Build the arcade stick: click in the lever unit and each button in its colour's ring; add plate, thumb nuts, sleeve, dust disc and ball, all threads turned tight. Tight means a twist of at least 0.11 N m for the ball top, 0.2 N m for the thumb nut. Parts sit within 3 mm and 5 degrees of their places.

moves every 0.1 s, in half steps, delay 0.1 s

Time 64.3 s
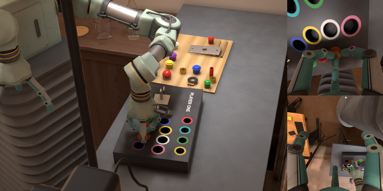C538 R409685486500600500567500574142t500418647i571541647m429541647e367641433 L490738508500600499501499400011t500524633i508496631m494497631e509683576

Lm502500503
L498530499
hold
hold
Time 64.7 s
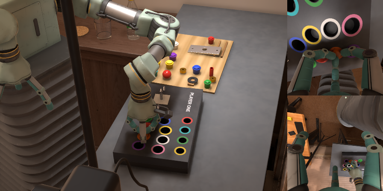C538 R409685486500600500567500574142t500418647i571541647m429541647e367641433 L490738508500600499501499400009t500524633i507497629m495498629e509684576

Lt500494498i499499501m500500501
Lt500488495i492503496m507504496
L500520500t500491496i495501498m504502498
L498506499t500500499i505496503m494496503
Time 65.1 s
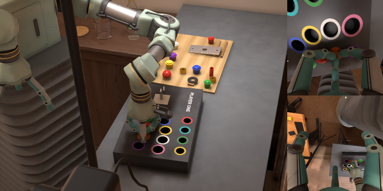C538 R409685486500600500567500574142t500418647i571541647m429541647e367641433 L490739508500600499501499400007t500520631i507497628m494497627e509684576

L500500500t500506501i513492505m485491505
L499498502t500508501i517491505m482490505
Li518490506
Lt500503501i515492504m488494504
